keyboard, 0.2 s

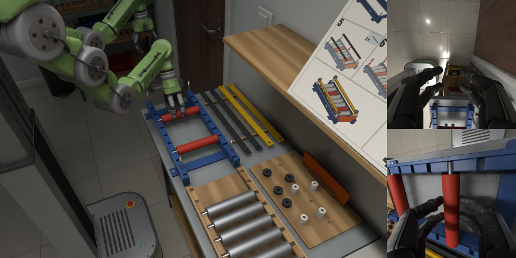R -103 743 894, 15 92 -37, -35 39 85, 25, tips 18 -20 146, 18 21 146, -18 21 146, -18 -20 146. L -254 629 1256, 0 100 0, 92 0 39, 33, tips 18 25 147, 18 -25 147, -18 -25 147, -18 25 147. Base. Camera 799, -3 68 73, 100 5 0

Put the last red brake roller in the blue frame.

R> f5 x15
